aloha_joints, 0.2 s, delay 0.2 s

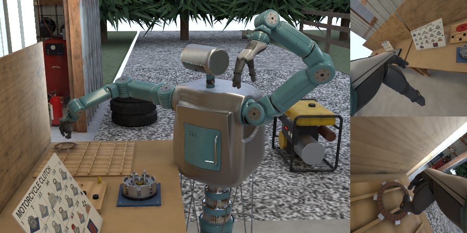R joints 76 97 -83 87 52 -80 100, 315 -742 63, -2 -7 -100, -21 -98 8, 10, tips 18 29 107, 18 65 108, 6 44 74. L joints 22 130 42 101 -52 93 -145, 325 306 496, 0 0 -100, -100 0 0, 96, tips 15 12 123, 21 -106 124, 4 -106 125. Torso joints 275. Base. Camera 1563 1000 776, -75 -60 -28, -63 78 0
[0.384, 2.265, 0.733, 1.765, -0.916, 1.627, -2.535, 1.00, 0.015, 0.012, 0.123, 0.021, -0.106, 0.124, 0.004, -0.106, 0.125, 1.333, 1.697, -1.448, 1.510, 0.902, -1.392, 1.752, 0.11, 0.018, 0.029, 0.107, 0.018, 0.065, 0.108, 0.006, 0.044, 0.074, 0.275, 0.000, 0.000, 0.000]

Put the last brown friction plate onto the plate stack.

[0.384, 2.264, 0.733, 1.765, -0.916, 1.628, -2.536, 1.00, 0.015, 0.012, 0.123, 0.021, -0.106, 0.124, 0.004, -0.106, 0.125, 1.318, 1.625, -1.440, 1.249, 0.937, -1.373, 1.728, 0.11, 0.018, 0.029, 0.107, 0.018, 0.065, 0.108, 0.006, 0.044, 0.074, 0.275, 0.000, 0.000, 0.000]
